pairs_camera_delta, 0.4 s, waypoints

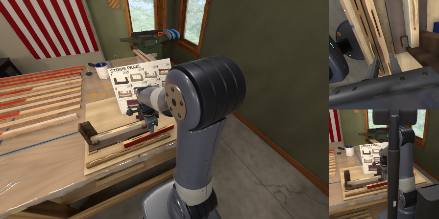R -76 102 660, -1 71 70, -44 -63 64, 28. Base. Camera 628, 0 -71 -70

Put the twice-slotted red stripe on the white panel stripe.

position x=-2 y=+2 z=+6 rotation rx=+0.0 ry=+0.3 rz=-0.4
